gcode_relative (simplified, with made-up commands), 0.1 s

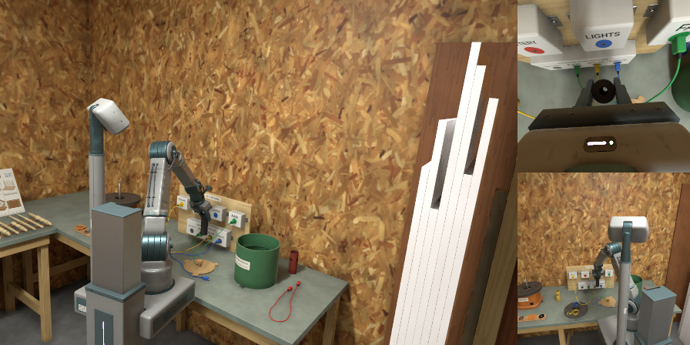R 607 80 206, 49 -10 -86, -20 -98 0, 36. Base. Camera -1053 -821 892, 91 34 -22, 37 -93 8

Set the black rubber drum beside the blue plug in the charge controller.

G91 G1 X8.0 Y-4.5 Z-9.0 A0.0 B0.0 C0.0 S33.8
